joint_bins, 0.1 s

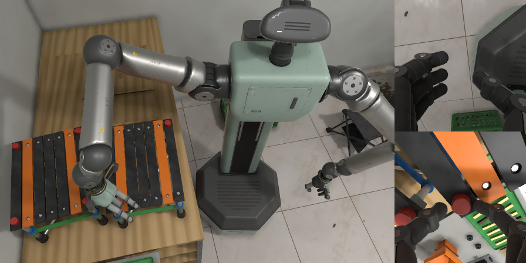R joints -13 126 -3 101 -65 31 41, 431 -546 1078, 0 -1 -100, 33 94 -1, 32, tips 0 -25 144, 23 90 139, 0 24 146, -23 92 137. L joints 40 55 -132 95 -4 -31 -155, 154 354 534, 0 0 -100, 0 -100 0, 30, tips 0 25 145, 23 -23 146, 0 -23 146, -23 -23 146. Torso joints 755. Base. Camera 769 -253 2050, -54 -1 -84, -1 100 0

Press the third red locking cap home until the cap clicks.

129 130 129 128 126 130 127 68 128 128 128 128 130 127 128 128 128 128 129 127 128 128 128 128 128 128 128 61 128 128 128 128 128 128 128 128 128 128 128 128 128 128 128 128
